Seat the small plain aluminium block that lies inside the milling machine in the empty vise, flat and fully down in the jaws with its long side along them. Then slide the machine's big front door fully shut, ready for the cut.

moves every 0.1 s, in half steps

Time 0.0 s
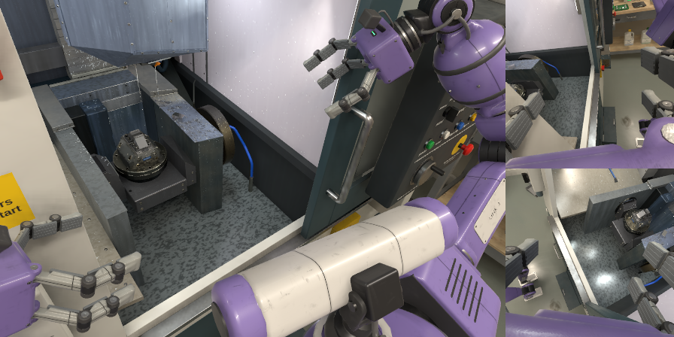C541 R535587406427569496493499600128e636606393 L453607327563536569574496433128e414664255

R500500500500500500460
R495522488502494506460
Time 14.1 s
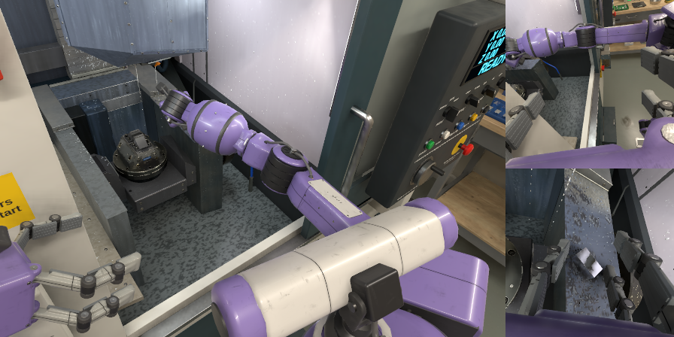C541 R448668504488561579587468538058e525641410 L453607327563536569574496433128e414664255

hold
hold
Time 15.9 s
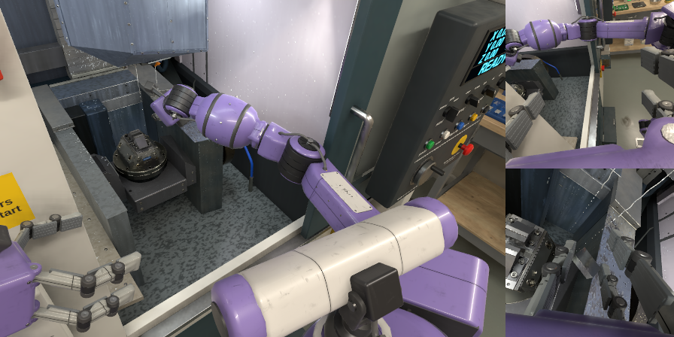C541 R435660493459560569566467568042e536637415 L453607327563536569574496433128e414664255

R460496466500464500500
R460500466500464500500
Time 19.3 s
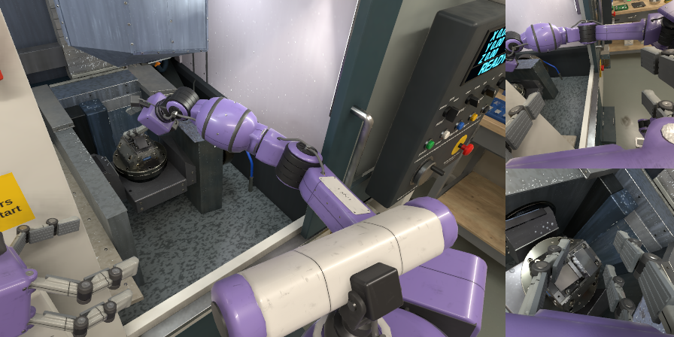C541 R418662476431560541525466591058e535641415 L453607324563536569574496433128e415665254

R534436441508512482500 L495500451
R540446427510516475500 L494500444
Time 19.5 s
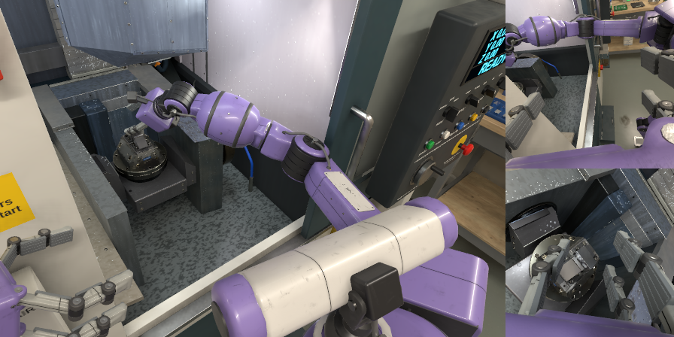C541 R421656472435562545526463589058e539636417 L452607321563535569575496434128e415666252

R546460425510518472500 L495500446
R549468425509518474500 L493500450
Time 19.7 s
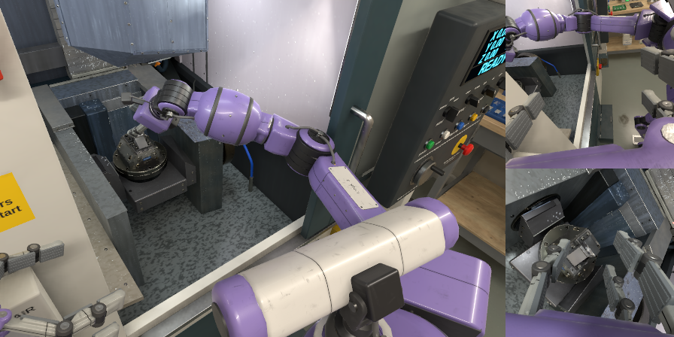C541 R427650462447566553528455585058e540631417 L451607313563535569575496434128e416668251

R547472432504516475500 L494500460
R544476440503516476500 L498500470
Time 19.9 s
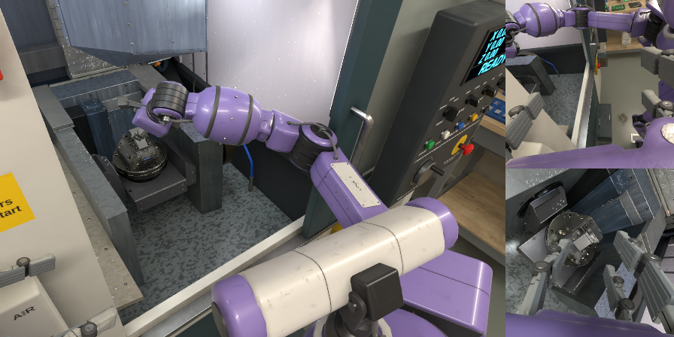C541 R432646454456569558529450582058e540627417 L451607308563535569575496434128e417668249

R532482458501512483500 L500500484
R513494481
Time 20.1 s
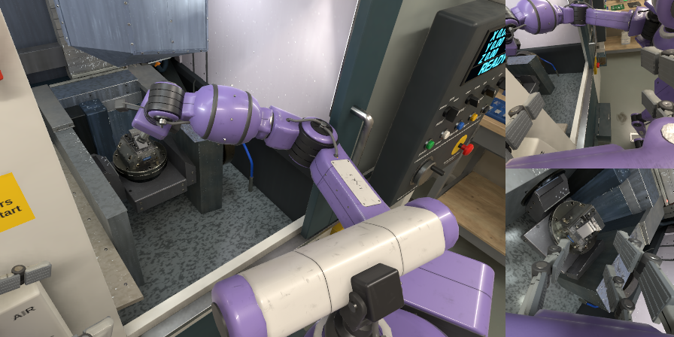C541 R435645450462570560530448580058e540624416 L451607306563535569575496434128e417668249

R503502497 L498500501
hold
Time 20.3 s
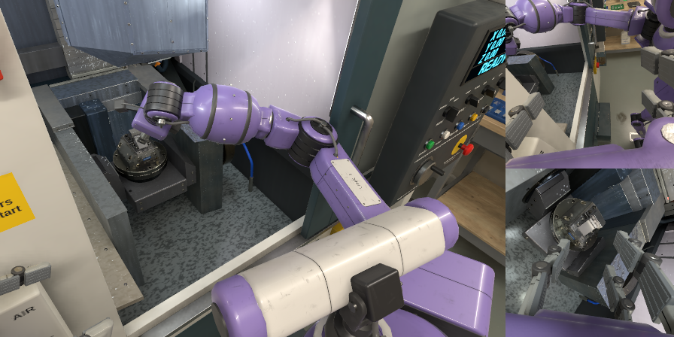C541 R436644448464571561530447580058e539624416 L451607306563535569575496433128e417668249

L500500500
R499492498 L502496499
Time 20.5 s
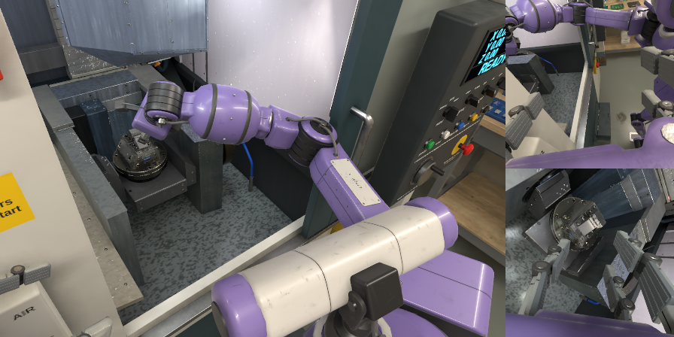C541 R436644449464571560530448580058e539624416 L450607306563536569574496433128e417668249

R500476497e500480494 L503482497e503482492
R500458497501500502500e503460492 L503466497501500502500e508464485
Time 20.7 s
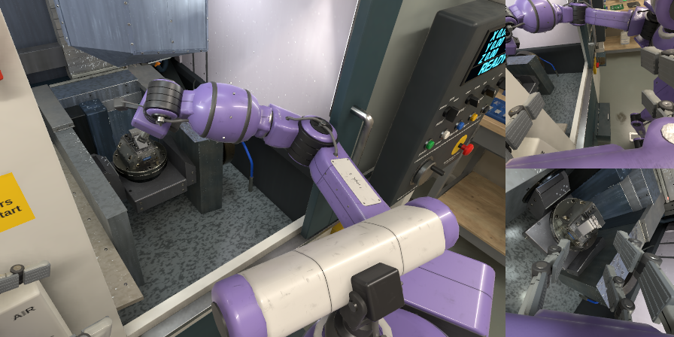C541 R436642448465572560530448580058e539622415 L451606306564535569574496433128e417666248

R500442497e505446488 L505452496e508450482
R503440497502500499500e502446485 L503444495501500502500e505442482
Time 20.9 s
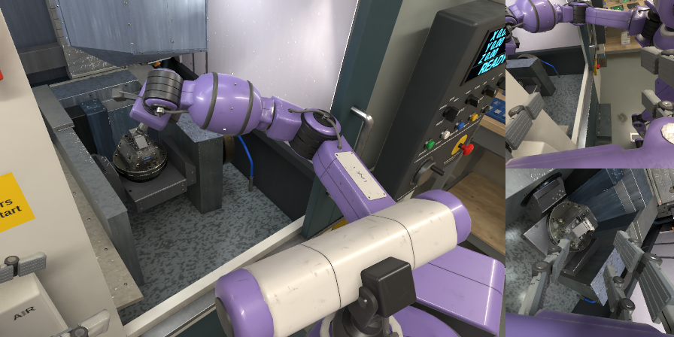C541 R436637448464571561530447579058e540616414 L451602306563535569574497433128e418661246

R502446499e502450485 L500450497e507448483
R500456500501500502500e505454485 L500460500e511456488
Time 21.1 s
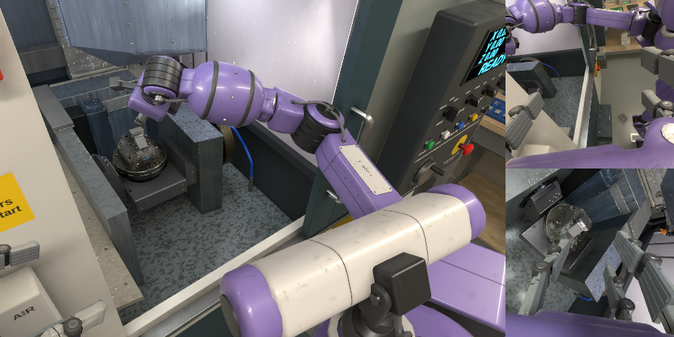C541 R437630448464570561530447579058e539610412 L451595305563536569574498433128e418654244

R500460500e507452483 L500460500e512458489
R502458499e506448479 L502458499e512456487
